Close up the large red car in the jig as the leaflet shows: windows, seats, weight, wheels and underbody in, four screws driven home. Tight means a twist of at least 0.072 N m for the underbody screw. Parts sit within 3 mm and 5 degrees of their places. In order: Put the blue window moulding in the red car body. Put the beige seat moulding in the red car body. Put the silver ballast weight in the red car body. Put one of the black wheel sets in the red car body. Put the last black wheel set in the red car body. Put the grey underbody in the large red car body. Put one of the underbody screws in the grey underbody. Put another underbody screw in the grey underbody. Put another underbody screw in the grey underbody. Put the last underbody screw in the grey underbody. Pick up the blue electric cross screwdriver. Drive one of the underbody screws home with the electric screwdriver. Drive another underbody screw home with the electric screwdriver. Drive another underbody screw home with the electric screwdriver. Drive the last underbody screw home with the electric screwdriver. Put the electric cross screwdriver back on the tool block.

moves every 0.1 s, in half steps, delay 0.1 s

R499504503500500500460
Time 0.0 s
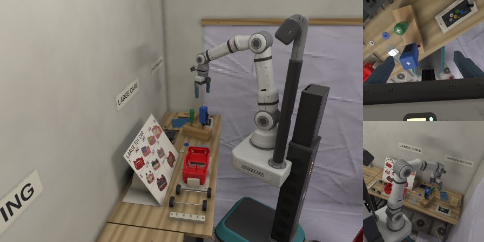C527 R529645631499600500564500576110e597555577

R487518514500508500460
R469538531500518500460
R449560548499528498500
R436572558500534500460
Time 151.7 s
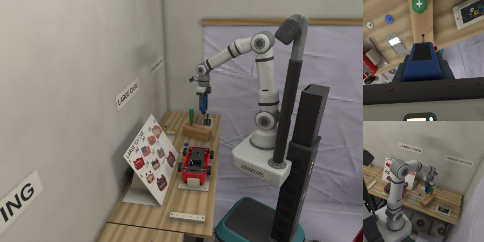C527 R530657616500600500549500587042e599554572

R497512504
R496524505
R497532504
R499534503
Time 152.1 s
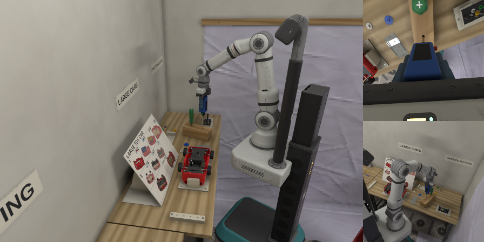C527 R529659616500600500549500587042e598555573

R499540503
R499548503
R501560502
R501564502
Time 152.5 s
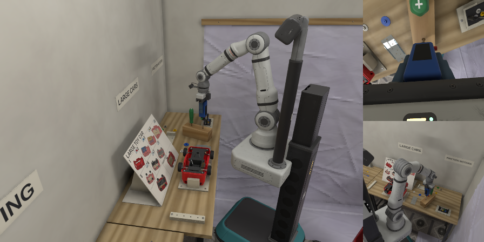C527 R529668616500600500549500587042e594556576

R499552503
R499534503
hold
R501506502
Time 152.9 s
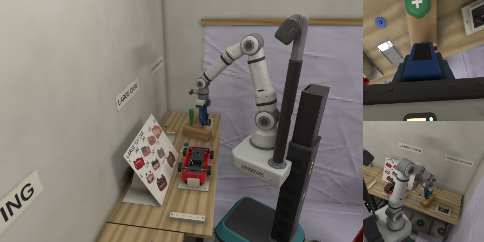C527 R529678616501600500549500587042e588558579

hold
hold
R499504503500500500522
hold
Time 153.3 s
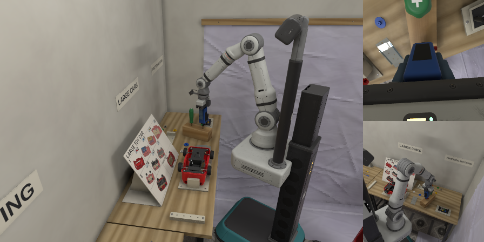C527 R529678616500600500549500587043e588558580

hold
hold
hold
hold
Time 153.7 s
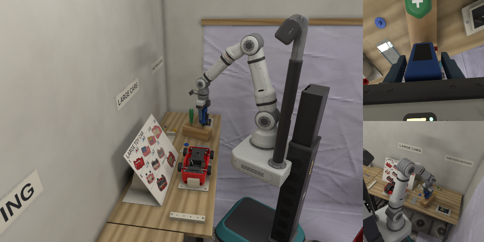C527 R529678616500600500549500587064e588558580

R500498504
R500474504
R499444503
R499416503
R499402503
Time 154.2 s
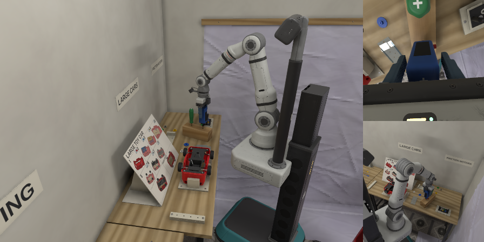C527 R529672616500600500549500587064e591556577

R502398504
R507404501
R522432490
R533462482
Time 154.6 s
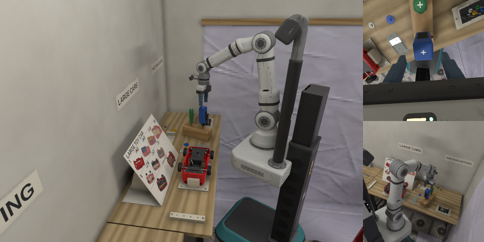C527 R530651615500600500549500587064e601554571

R526488486
R512498496
hold
hold
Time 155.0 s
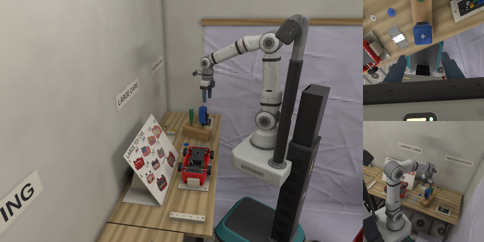C527 R535646612500600500549500587064e607553567

hold
hold
hold
hold
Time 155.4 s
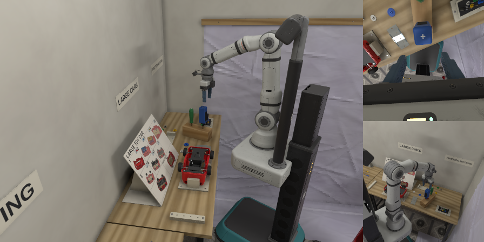C527 R535646612500600500549500587064e607553567

hold
hold
hold
hold
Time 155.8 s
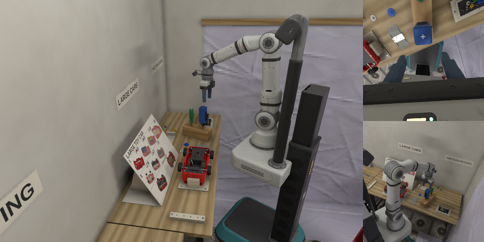C527 R535646612500600500549500587064e607553567

hold
hold
hold
hold
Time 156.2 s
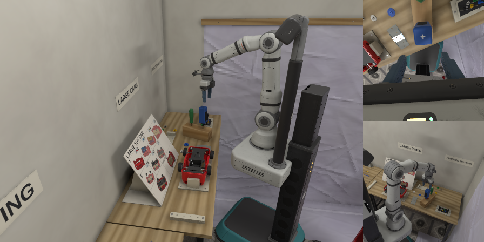C527 R535646612500600500549500587064e607553567

done
